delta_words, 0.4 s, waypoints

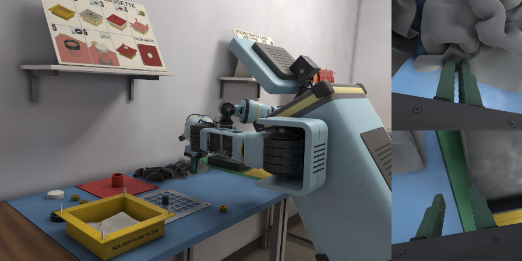R 148 326 1488, 1 100 1, 67 -1 74, 34. L 7 396 1407, -10 99 10, 67 -1 74, 7. Base. Camera 410, 1 15 99, 100 -4 0

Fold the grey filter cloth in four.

R right 0 tipaway 0 L left 1 down 3 near 1 tipaway 0 close 3 B500500500
